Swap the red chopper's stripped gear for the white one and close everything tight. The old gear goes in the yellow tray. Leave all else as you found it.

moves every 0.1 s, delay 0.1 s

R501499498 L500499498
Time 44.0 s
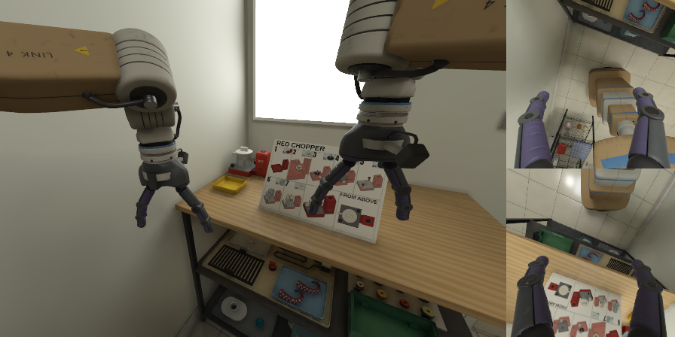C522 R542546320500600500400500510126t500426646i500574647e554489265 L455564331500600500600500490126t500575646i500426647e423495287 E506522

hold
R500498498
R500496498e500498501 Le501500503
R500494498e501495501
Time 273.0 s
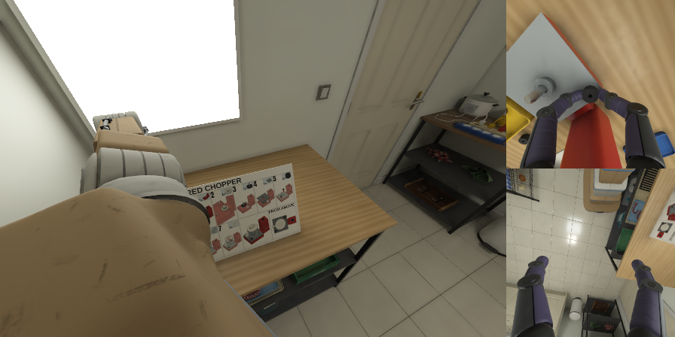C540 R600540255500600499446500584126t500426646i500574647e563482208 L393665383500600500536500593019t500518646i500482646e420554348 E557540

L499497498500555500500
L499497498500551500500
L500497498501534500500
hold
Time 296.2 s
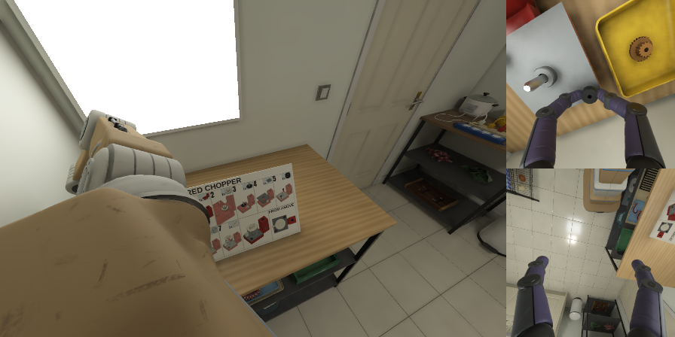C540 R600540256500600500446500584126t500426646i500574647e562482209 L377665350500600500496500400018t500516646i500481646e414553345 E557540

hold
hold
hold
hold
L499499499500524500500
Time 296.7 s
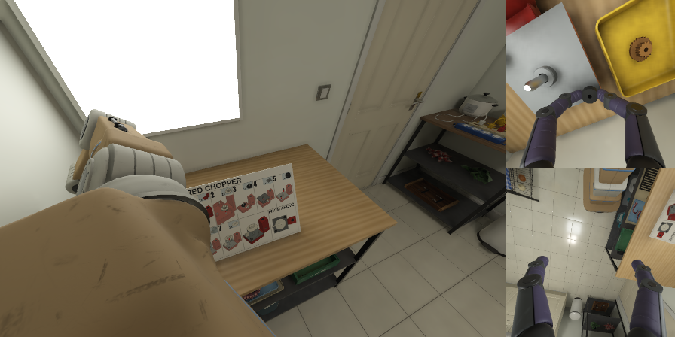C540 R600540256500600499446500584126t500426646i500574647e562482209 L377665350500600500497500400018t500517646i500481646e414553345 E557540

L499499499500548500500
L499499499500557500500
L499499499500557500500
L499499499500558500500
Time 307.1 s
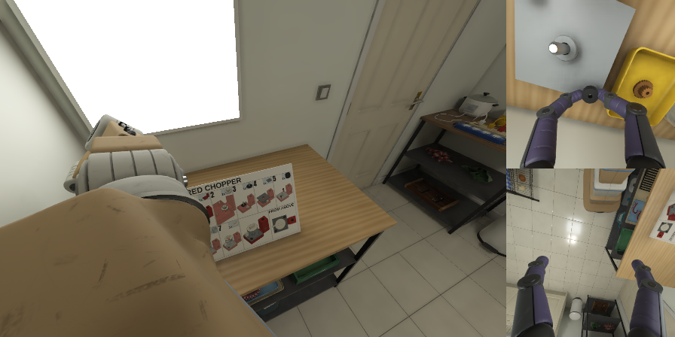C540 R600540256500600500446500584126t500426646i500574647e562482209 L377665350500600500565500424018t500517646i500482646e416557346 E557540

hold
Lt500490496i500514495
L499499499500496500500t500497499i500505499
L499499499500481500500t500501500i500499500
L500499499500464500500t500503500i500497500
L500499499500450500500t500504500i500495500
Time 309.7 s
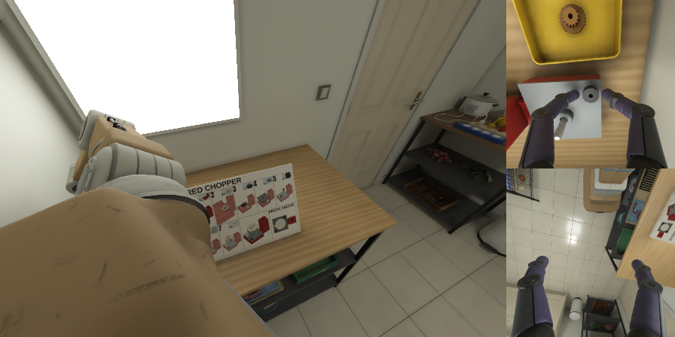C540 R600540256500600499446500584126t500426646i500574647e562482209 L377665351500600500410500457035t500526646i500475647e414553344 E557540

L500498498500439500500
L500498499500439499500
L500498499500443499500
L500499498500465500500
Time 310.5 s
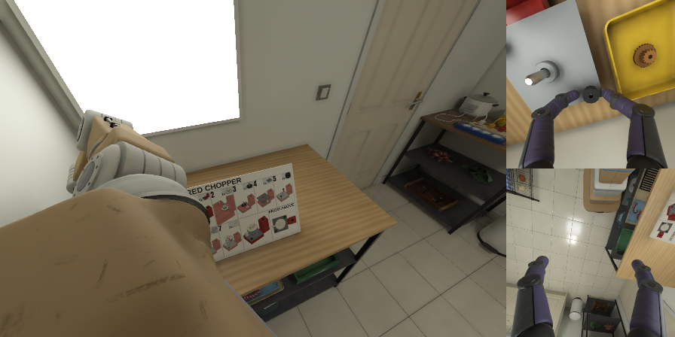C540 R600540256500600499446500584126t500426646i500574647e562482209 L377665350501600500508500400035t500526646i500475647e413553344 E557540

hold
Lt500496500i500505500
hold
Lt500496500i500505500
Lt500496500i500505500
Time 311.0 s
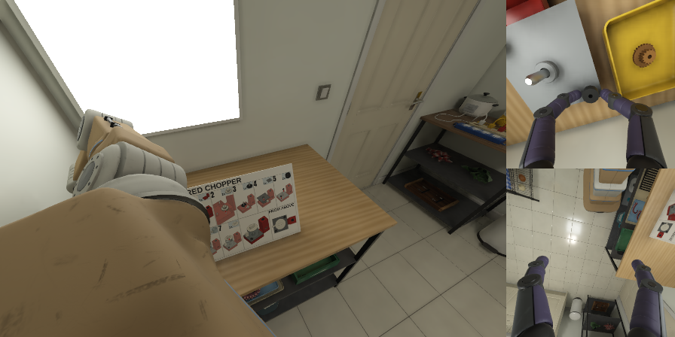C540 R600540256500600499446500584126t500426646i500574647e562482209 L377665350500600500508500400027t500523646i500479647e413552344 E557540

Lt500496500i500505500
Lt500496500i500505500
Lt500499500i500502499
Lt500495498i500509496
Lt500490496i500516493
Lt500488495i500520492
L500498499500504500500
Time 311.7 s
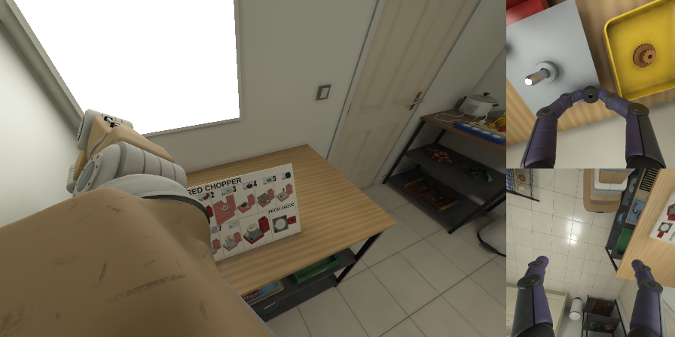C540 R600540256500600499446500584126t500426646i500574647e562482209 L377665350500600500508500400019t500518645i500483646e413552344 E557540

L500498499500524500500t500488496
L500498498501546500500
L500498498501557500500
L499498499500558500500
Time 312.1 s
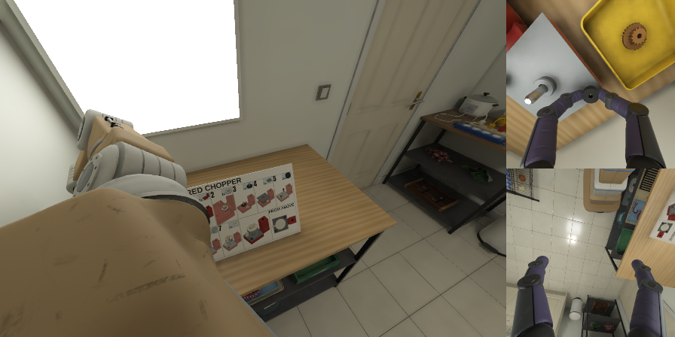C540 R600540256500600499446500584126t500426646i500574647e563482209 L377665350500600500464500407018t500518646i500483646e414553344 E557540

L500498499500559500500
L500498499500559500500
L500498499500560500500
L500498499501560500500
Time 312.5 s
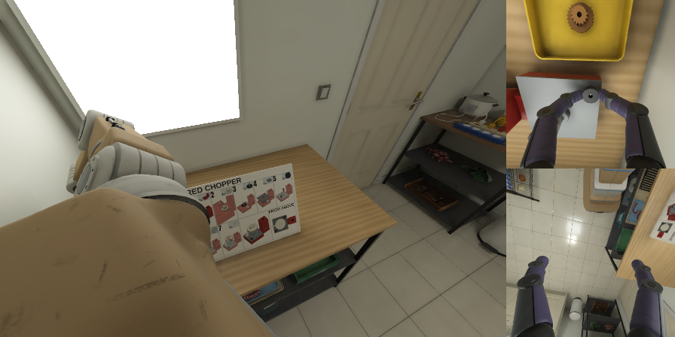C540 R600540256500600500446500584126t500426646i500574647e562482209 L377665350500600499406500466019t500518646i500483646e414553344 E557540

L500498499501560500500
L500499499500559500500
L500499499500560500500
L500498499500559500500
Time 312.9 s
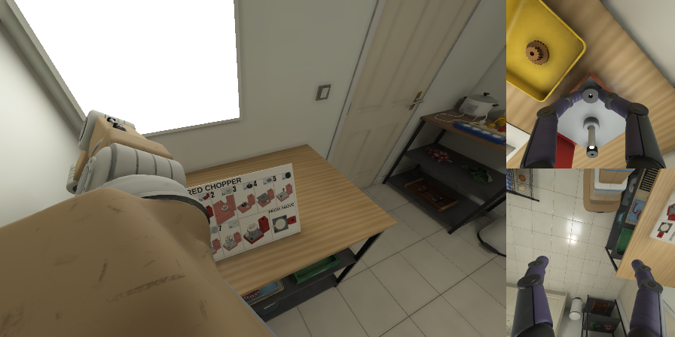C540 R600540256500600500446500584126t500426646i500574647e562482209 L377665350500600500414500551018t500518646i500483646e414553344 E557540

L500498499501559500500
L500499499501560500500
L500498499500560500500
L500498499500560500500
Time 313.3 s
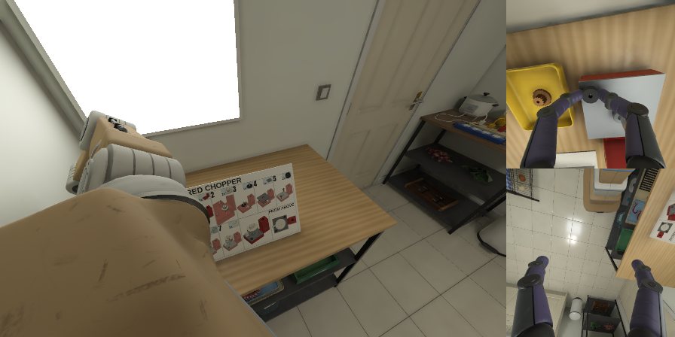C540 R600540256500600499446500584126t500426646i500574647e562482209 L377665350500600500482500598018t500518646i500483646e414554345 E557540

L500499499500560500500
L500499498501560500500
L500498498501560500500
L500498499500559500500
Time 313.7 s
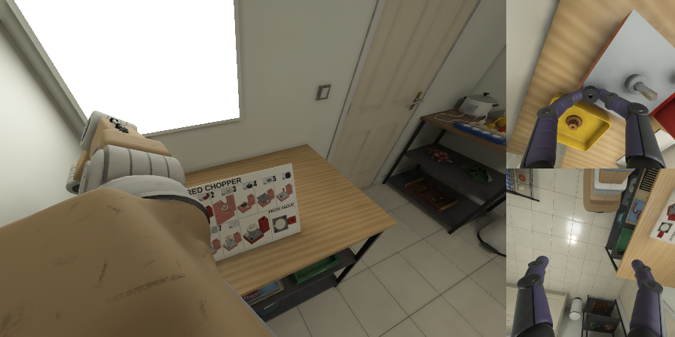C540 R600540256500600499446500584126t500426646i500574647e562482209 L377665350500600500565500576018t500518646i500483646e415554345 E557540

L500499499500559500500
L500499499500559500500
L500498498500560500500
L500498498500560500500
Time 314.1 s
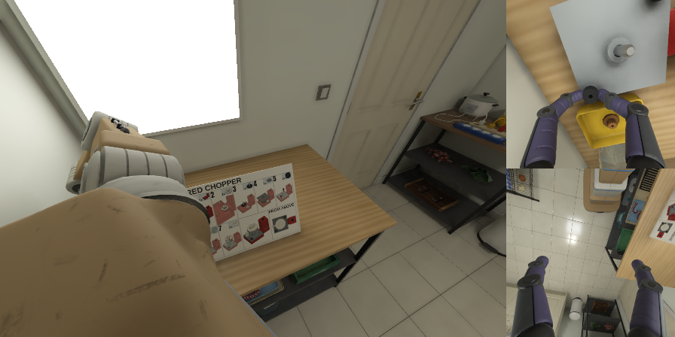C540 R600540256500600500446500584126t500426646i500574647e562482209 L377665351500600500600500500018t500518646i500483646e415554345 E557540

L500499499500559499500
L500499498500556499500
L500498498500536500500
hold
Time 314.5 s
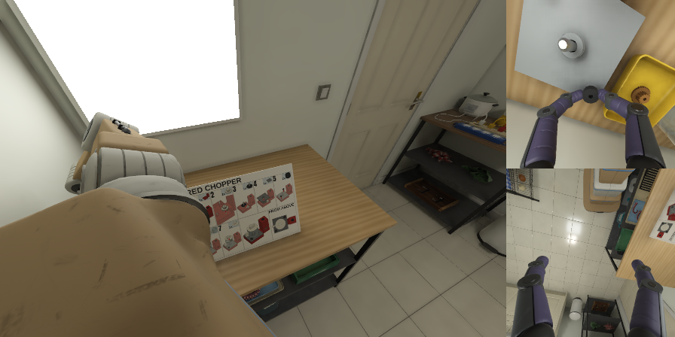C540 R600540256500600499446500584126t500426646i500574647e562482209 L377665350500600500569499428018t500518646i500483646e415555345 E557540

L500499499500502500500
hold
hold
Lt500491496i500514495
L500498498501499500500t500497499i500505499
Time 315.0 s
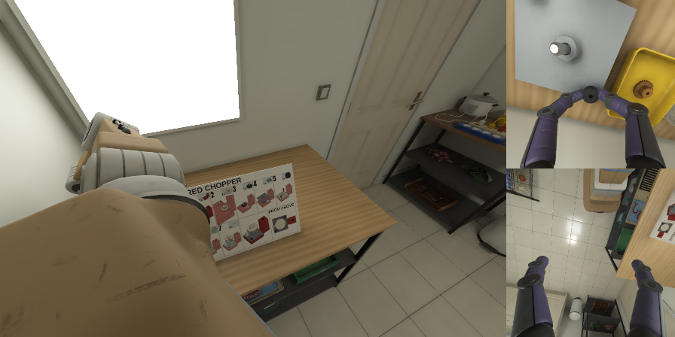C540 R600540256500600500446500584126t500426646i500574647e562482209 L377665351500600500565499424018t500518646i500483646e415555345 E557540

L500498498501495500500t500501500i500499500
L500499498500488500500t500503500i500497500
L500499499499469500500t500505500i500495500
L500498498500451500500t500506500i500494500
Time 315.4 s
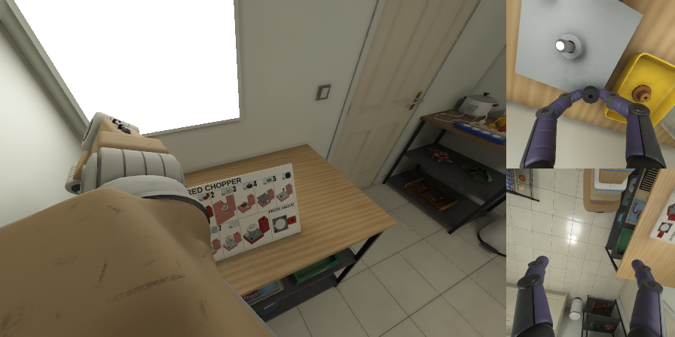C540 R600540256500600499446500584126t500426646i500574647e562482209 L377665350500600500575500434024t500521646i500480647e415555345 E557540

L500498499500442500500t500504500i500495500
L500498499500439500500
L500499499500439500500i500499500
L499498498500438500500
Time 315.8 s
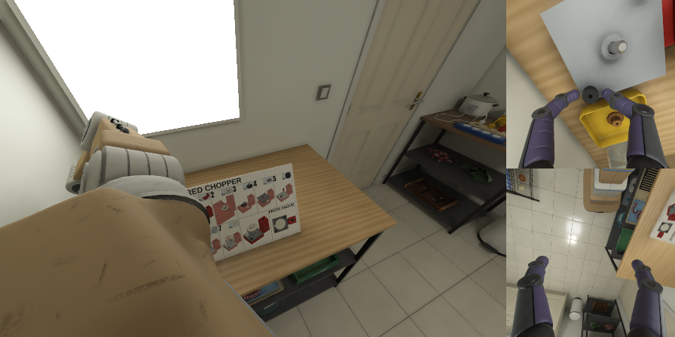C540 R600540256500600499446500584126t500426646i500574647e562482209 L377665350500600500599500513034t500526646i500475647e415554345 E557540

L499498498500440500500
L500498498500440500500
L500499499500441500500
L500498499500439500500
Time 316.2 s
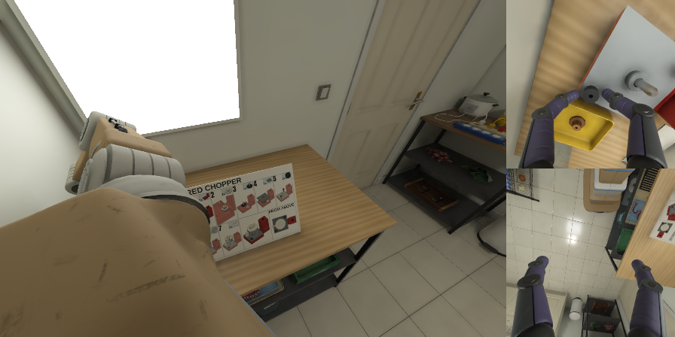C540 R600540256500600499446500584126t500426646i500574647e562482209 L377665350501600500553500585034t500526646i500475647e414554344 E557540

L500498499500439500500
L500498499500439500500
L500499498499439500500
L500498498499440500500
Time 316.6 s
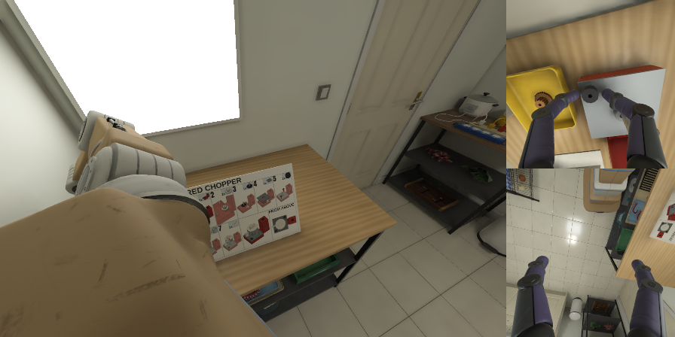C540 R600540256500600499446500584126t500426646i500574647e562482209 L377665350500600500468500595034t500526646i500475647e414553344 E557540

L500498499500440500500
L500498499500440500500
L500499499500438500500
L500499498500439500500
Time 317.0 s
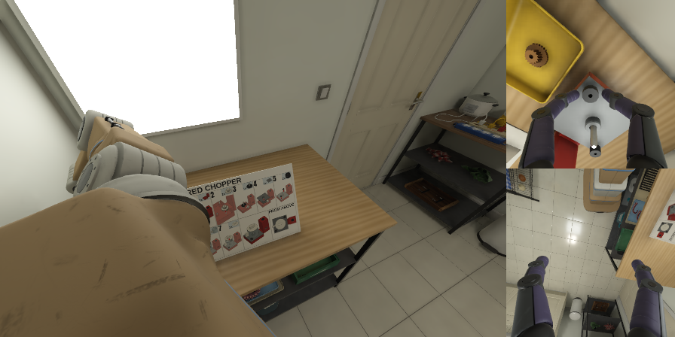C540 R600540256500600499446500584126t500426646i500574647e562482209 L377665350500600500407501536034t500526646i500475647e414553344 E557540

L500498498500439500500
L500498498500439500500
L500498499500439500500
L500498499500444500500
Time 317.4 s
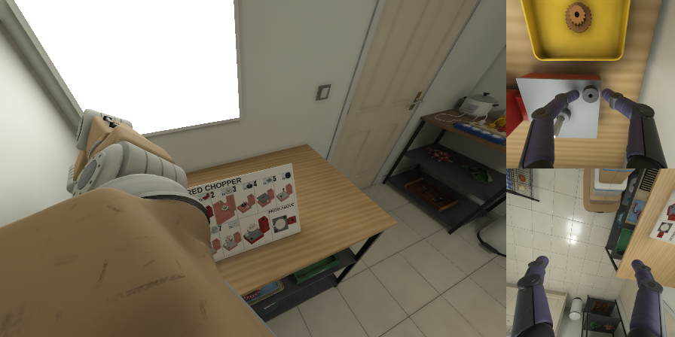C540 R600540256500600499446500584126t500426646i500574647e562482209 L377665350500600500413500450034t500526646i500475647e413552344 E557540

L500498499500464500500
L500499498500487500500
hold
hold
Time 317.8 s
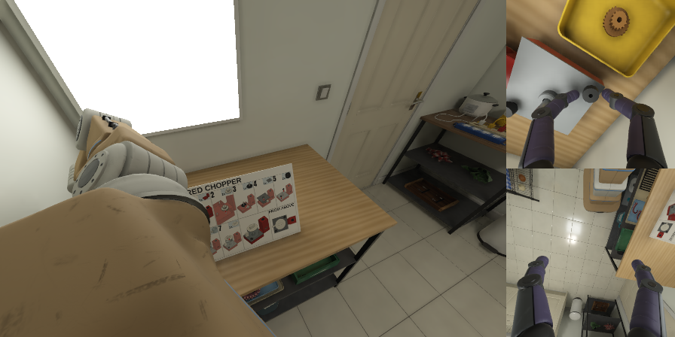C540 R600540256500600499446500584126t500426646i500574647e562482209 L377665350500600500443500418034t500526646i500475647e413552344 E557540

Lt500496500i500505500
hold
Lt500496500i500505500
Lt500496500i500505500
Lt500496500i500505500
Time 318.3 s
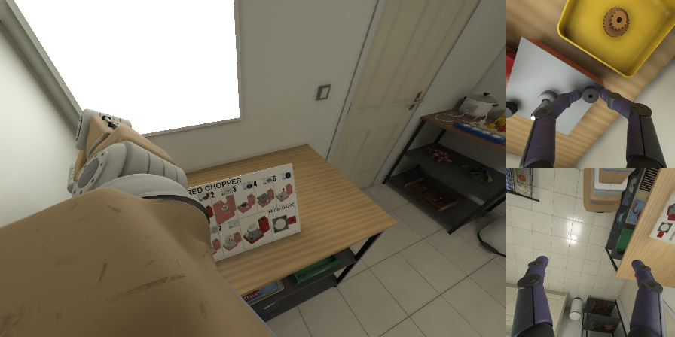C540 R600540256500600499446500584126t500426646i500574647e562482209 L377665350500600500443500418025t500521646i500480647e413552344 E557540

Lt500498500i500501500
Lt500493498i500512496
Lt500485494i500523490
L500498499500504500500t500479491i500532484
L500498499500523500500t500480491
L500498499500543500500t500479490i500531484
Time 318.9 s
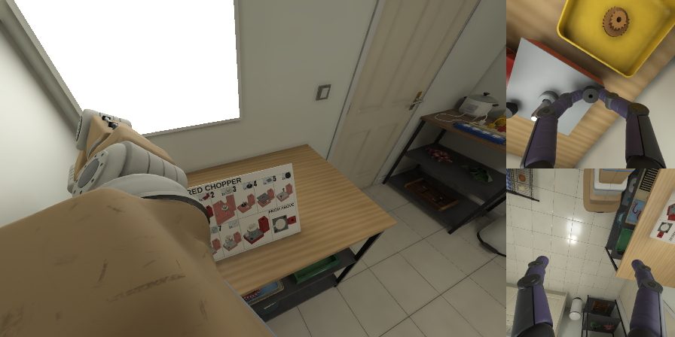C540 R600540256500600499446500584126t500426646i500574647e562482209 L377665350500600500441500419019t500518646i500483646e413552344 E557540

L499498499500554500500
L499498499500557500500t500479491
L500498499501557500500t500480491
L500497499501556500500
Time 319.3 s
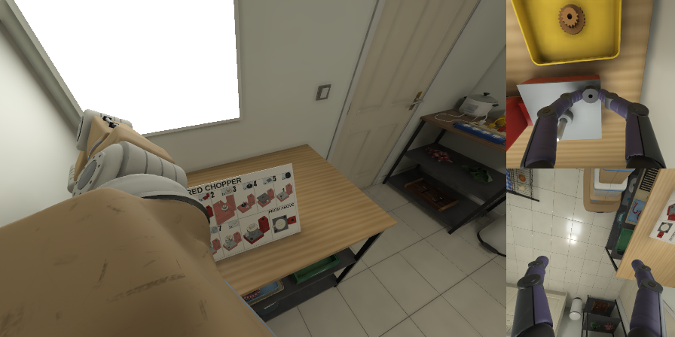C540 R600540256500600500446500584126t500426646i500574647e562482209 L377665350500600500402500478018t500518645i500483646e413552344 E557540

L500498499500557500500
L500498499500556500500
L500497499500557500500
L500497499500556500500
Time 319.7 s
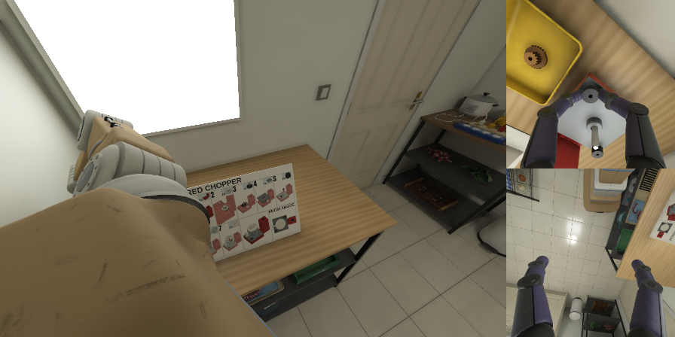C540 R600540256500600499446500584126t500426646i500574647e563482209 L377665350500600500418500557018t500518645i500483646e414553344 E557540

L500498499501557500500
L500498498501557500500
L500497498501557500500
L500497499500556500500
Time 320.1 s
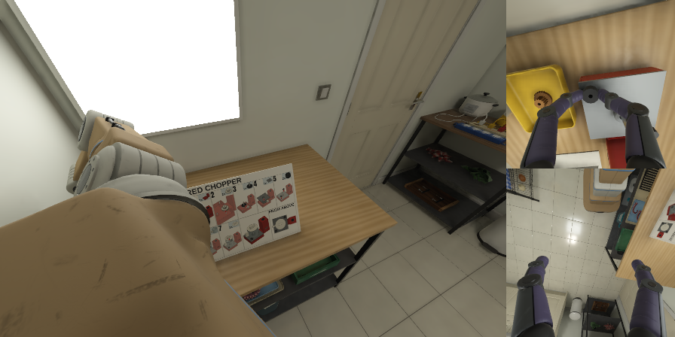C540 R600540256500600499446500584126t500426646i500574647e563482209 L377665350500600500486500599018t500518645i500483646e414553344 E557540

L500498499500557500500
L500497498500557500500
L500497498501556500500
L500498498500556500500
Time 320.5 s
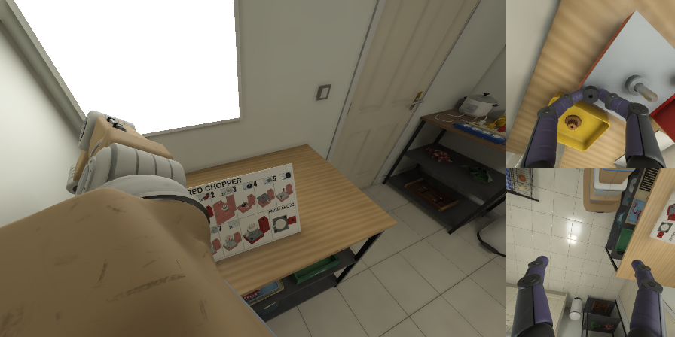C540 R600540256500600499446500584126t500426646i500574647e563482209 L377665350500600500563500578018t500518645i500483646e414553344 E557540

L500497498500543500500e502504501
L500497499500531500500
L500498499500526499500
L500497499501524500500
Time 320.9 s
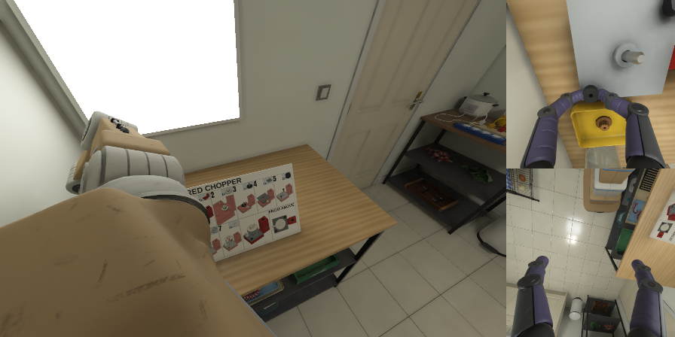C540 R600540256500600499446500584126t500426646i500574647e563482209 L377665350500600500597500524018t500518645i500483646e415554345 E557540

L500497498501518500500
L500499499500494500500
hold
hold
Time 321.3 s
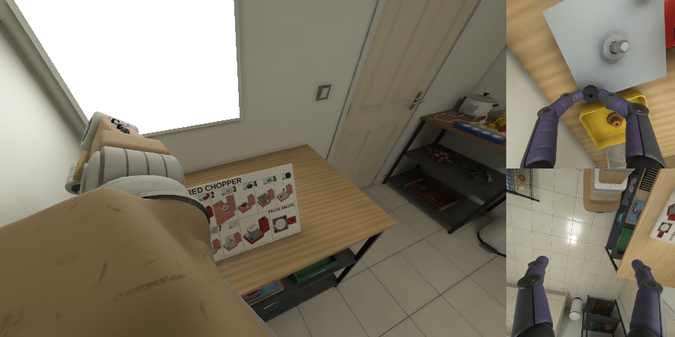C540 R600540256500600499446500584126t500426646i500574647e563482209 L377665350500600500600500508018t500518645i500483646e415554345 E557540

hold
hold
Lt500488495i500519492
L500498499500499500500t500498499i500504499
Lt500502500i500498500
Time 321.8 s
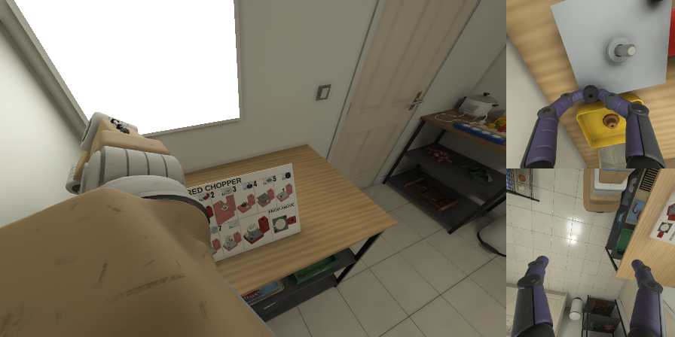C540 R600540256500600500446500584126t500426646i500574647e563482209 L377665350500600500599500513018t500518645i500483646e415555345 E557540

L500496499500500500500t500504500i500497500
L500487498t500508500i500492500
L500477497500499500500t500520500i500478499
L503471491500492499500t500529501i500469500
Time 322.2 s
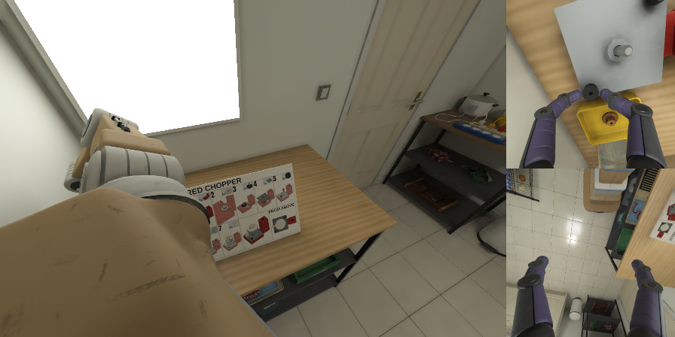C540 R600540256500600499446500584126t500426646i500574647e563482209 L377662350500600500599500513031t500525645i500477647e415553345 E557540

L507470483500482499500t500535501i500464500
L510474473500469500500t500532500i500467500
L513480466499459500500t500521499
L515483463499454499500
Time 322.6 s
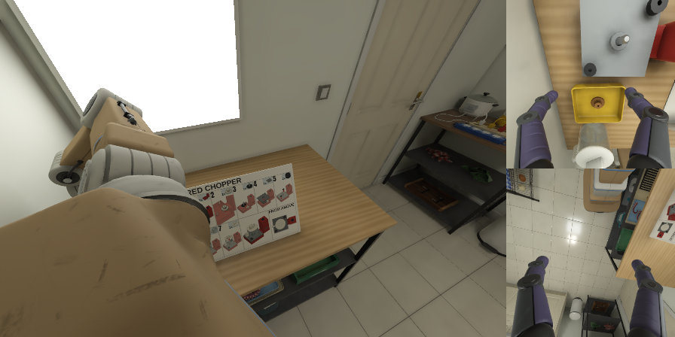C540 R600540256500600499446500584126t500426646i500574647e563482209 L380651342500600500589500545114t500567647i500435647e419544349 E557540

L515485461500453499500
L516487461500453500500
L516487461499453500500t500499500
L515488461499453499500
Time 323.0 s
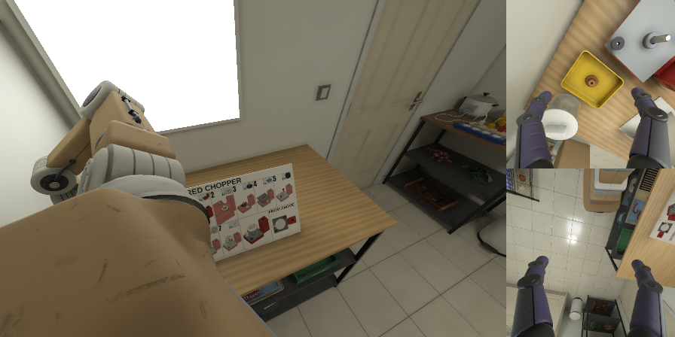C540 R600540256500600499446500584126t500426646i500574647e562482209 L387645327500600500539500592126t500572646i500430647e420540351 E557540

L515491461500453499500
L515495461500453500500
L515498462499454500500
L514502463499454499500
